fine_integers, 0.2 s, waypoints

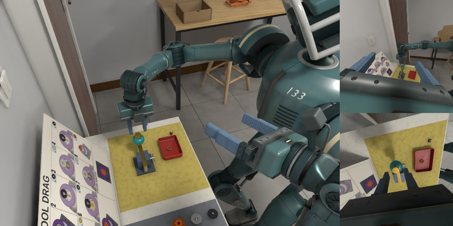R 509 -180 132, 3 0 -100, -100 -4 -3, 39. L 368 174 461, 42 -90 -11, -86 -35 -38, 110. Base. Camera 577 486 841, -19 -69 -69, -96 29 -2
50914,-18008,13206,-22477,21616,-361,3904,36812,17363,46088,14766,-14103,16969,11000,0,0,0

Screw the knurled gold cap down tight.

49404,-18184,15784,-23164,19901,-1361,5659,36792,17338,46099,14766,-14107,16969,11000,-18,-2,0
